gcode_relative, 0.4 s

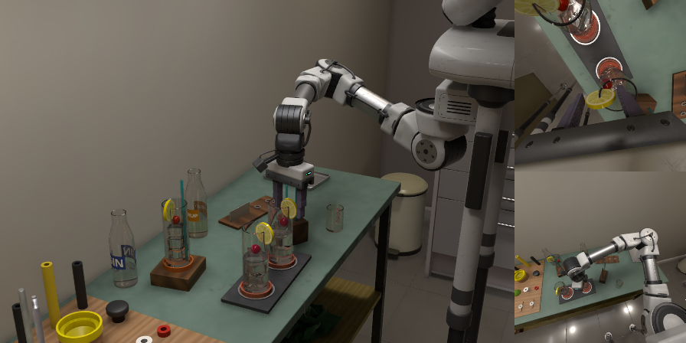R 517 277 1020, 0 1 -100, 97 -26 -1, 58. Base. Camera -78 1536 1701, 44 -81 -39, -88 -47 -1

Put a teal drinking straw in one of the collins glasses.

G91 G1 X0.1 Y-0.1 Z29.9
